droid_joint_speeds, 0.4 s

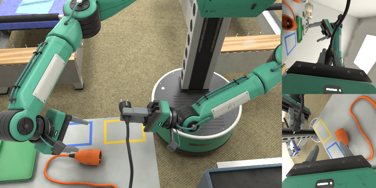R joints 84 48 -92 33 119 -111 -74, 638 -547 125, -33 51 -80, 78 -33 -53, 72. L joints 66 -18 -99 46 49 38 116, 589 -409 162, 11 -95 31, -1 31 95, 23. Torso joints 605. Camera 1024 -370 802, -62 1 -78, 1 100 0

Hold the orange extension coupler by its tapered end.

[-0.01, 0.06, -0.03, 0.26, -0.30, 0.41, -0.38, 0.35, 0.00, 0.00, 0.00, 0.00, 0.00, 0.00, 0.00, 1.00, 0.000]
